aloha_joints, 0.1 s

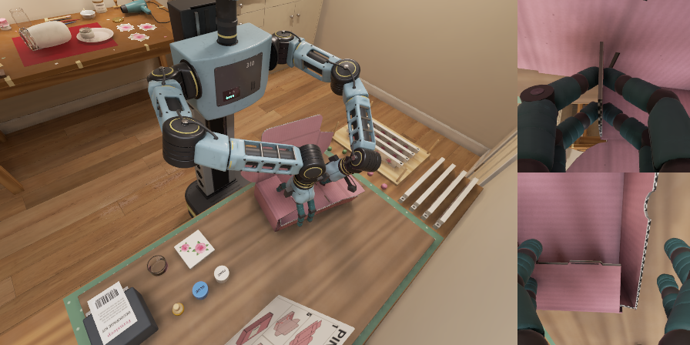R joints 98 25 -105 82 -78 79 -111, 514 -85 101, -4 4 -100, 97 -24 -5, 104, tips 19 -61 132, 19 60 132, -19 60 132, -19 -73 128. L joints 92 13 -116 56 -54 95 -54, 466 112 55, -53 1 -85, -2 -100 0, 0, tips 18 4 130, 19 -8 131, -19 -8 131, -19 4 129. Torso joints 616. Base. Camera 741 -487 782, -45 45 -77, 65 76 6
[1.605, 0.228, -2.032, 0.983, -0.940, 1.662, -0.942, 0.00, 0.018, 0.004, 0.130, 0.019, -0.008, 0.131, -0.019, -0.008, 0.131, -0.019, 0.004, 0.129, 1.713, 0.431, -1.839, 1.431, -1.354, 1.371, -1.941, 0.93, 0.019, -0.061, 0.132, 0.019, 0.060, 0.132, -0.019, 0.060, 0.132, -0.019, -0.073, 0.128, 0.616, 0.000, 0.000, 0.000]

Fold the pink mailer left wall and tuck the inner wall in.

[1.602, 0.231, -2.035, 0.989, -0.946, 1.647, -0.941, 0.00, 0.018, -0.023, 0.111, 0.019, 0.032, 0.097, -0.018, 0.027, 0.107, -0.018, -0.033, 0.096, 1.644, 0.354, -1.822, 1.237, -1.258, 1.464, -2.058, 0.49, 0.019, -0.038, 0.135, 0.019, 0.023, 0.134, -0.019, 0.022, 0.134, -0.019, -0.028, 0.137, 0.616, 0.000, 0.000, 0.000]
